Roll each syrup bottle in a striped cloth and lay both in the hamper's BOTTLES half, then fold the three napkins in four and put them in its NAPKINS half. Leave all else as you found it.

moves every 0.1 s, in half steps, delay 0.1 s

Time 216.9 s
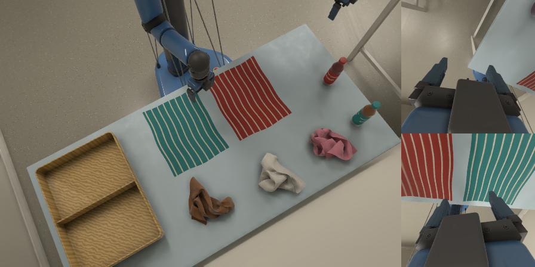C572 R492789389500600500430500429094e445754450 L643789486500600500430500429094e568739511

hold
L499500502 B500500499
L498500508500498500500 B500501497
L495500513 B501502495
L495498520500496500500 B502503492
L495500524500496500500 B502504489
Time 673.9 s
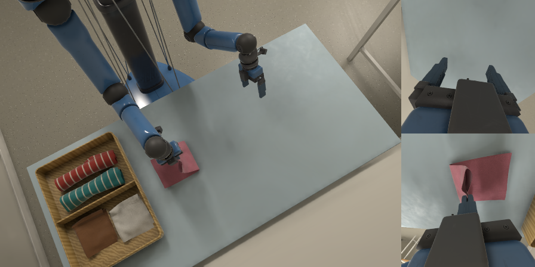C572 R464805323519598510415521452002e408769379 L547797394521591463441542569093e484785461

R456524476505500489500
R458532477506500492500
R459536479505500494500
R463538479504500493500
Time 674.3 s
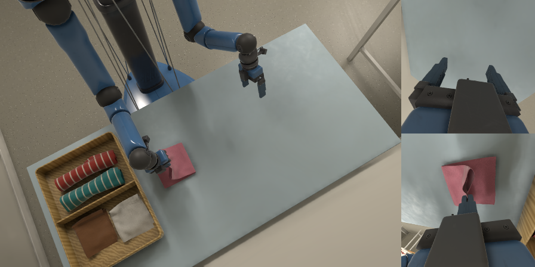C572 R455811318526595515417530453002e401771377 L547797394521591463441542569093e483785461

R469544482
R474548485497500501500
R480544490
R486536493
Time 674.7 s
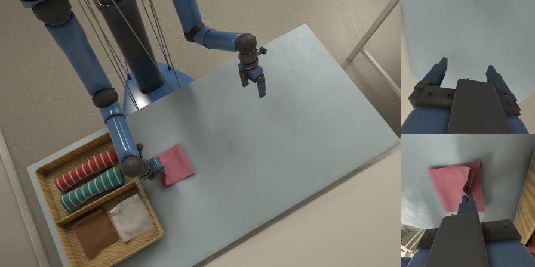C572 R448822314528595515417532453002e397772377 L547797394521591463441542569093e483785461

R491520496
R496506500
hold
hold
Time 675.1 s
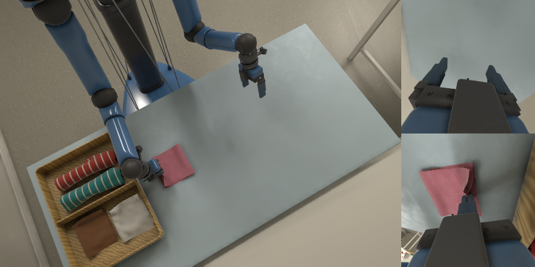C572 R446825313528595515417531453002e396772377 L547797394521591463441542569093e483785461

hold
hold
R499500497498500504500
R497500496497500505500
R497500496497500505500
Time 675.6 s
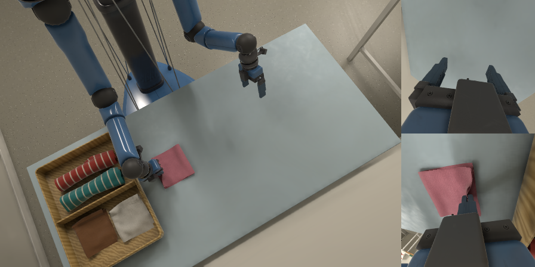C572 R446825313526596514417530453002e396772377 L547797394521591463441542569093e484785461

R496502498497500505510
R498502499497500505507
R498500499498500504513
hold
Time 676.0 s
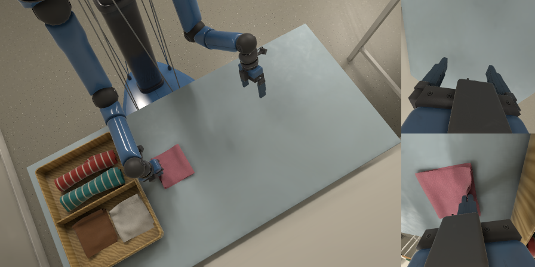C572 R446825312522597512416525452009e397772377 L547797394521591463441542569093e484785461

R500498500500500500513
R500500500
R496500498498500504500
R486502493492500516500
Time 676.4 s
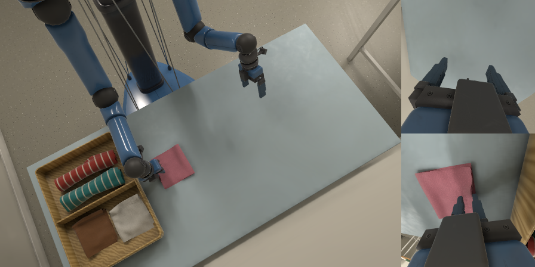C572 R445825312521597512415524452022e397772377 L547797394521591463441542569093e484785461

R479500489486500524500
R486488493488500519500
R499474502496500509504
R507464504
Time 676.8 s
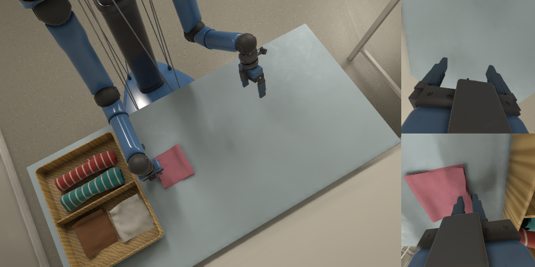C572 R443824311509600505413510451022e399772378 L547797394521591463441542569093e484785461

R510466507499500502508
R519476512
R528486516498500504504
R537492521
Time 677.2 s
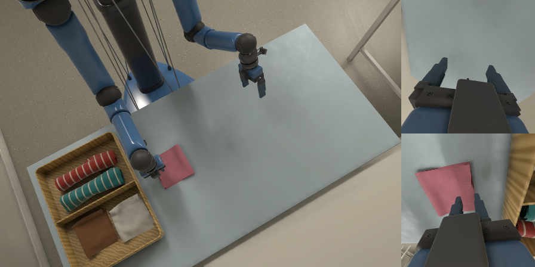C572 R447817313507600503413507451034e402772379 L547797394521591463441542569093e484785461

R542494523498500504504
R544496524497500505500
R544496524497500505500
R544500524498500504500
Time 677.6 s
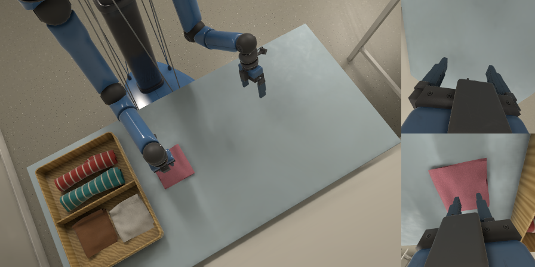C572 R455816318504600502413504451038e405771380 L547797394521591463441542569093e484785461

R544504524498500504504
R544508524498500504500
R542508523498500504500
R535506520498500504500
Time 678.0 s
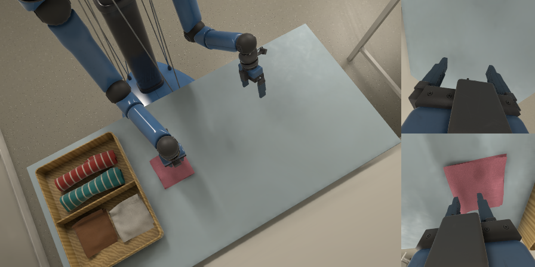C572 R466818324500600500413500451042e412769382 L547797394521591463441542569093e484785461

R526506515
R513504509
R504500502498500499503
hold
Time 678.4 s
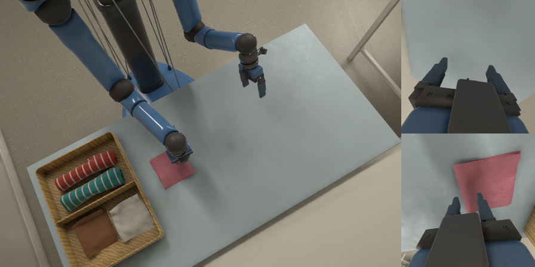C572 R470819326499600500413499451042e414769383 L547797394521591463441542569093e484785461

R500500500500500500500
hold
hold
hold
R499528502
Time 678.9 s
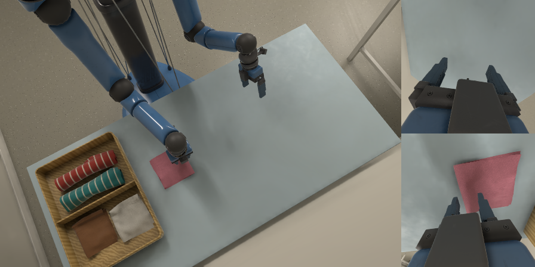C572 R470819326499600499413499451045e414769383 L547797394521591463441542569093e483785461

R498556504
R498548504
R502524501
R502510501
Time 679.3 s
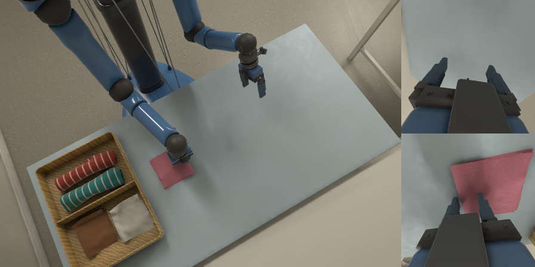C572 R469827326499600499413499451045e413769383 L547797394521591463441542569093e483785461

R500508500
hold
R500504500
R500504500500500500494
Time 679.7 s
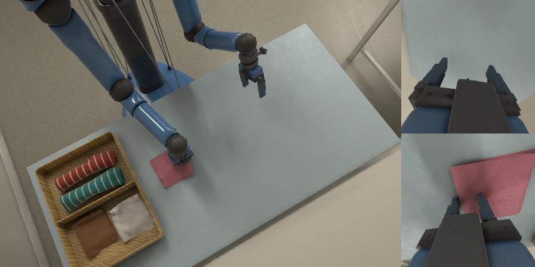C572 R470829326499600499413499451045e414769383 L547797394521591463441542569093e484785461

hold
hold
R499504502500500500497
R499504502500500500490
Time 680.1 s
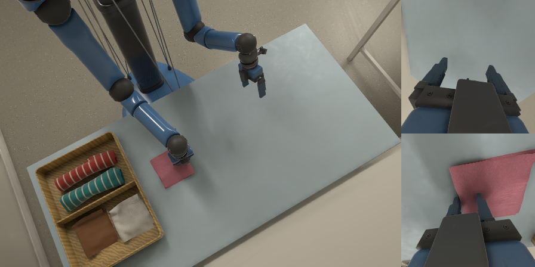C572 R470829326499600499413498451039e414769383 L547797394521591463441542569093e483785461

hold
R500504500501500498509
hold
hold
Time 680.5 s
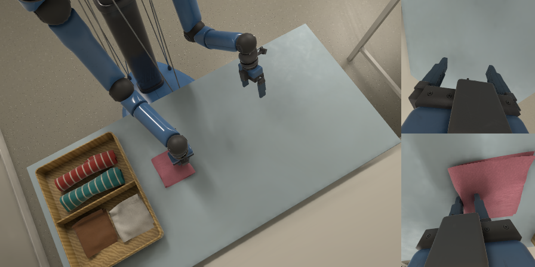C572 R470829326499600499413498451030e414769383 L547797394521591463441542569093e483785461

hold
R497504501500500500495
hold
R495504497502500501489
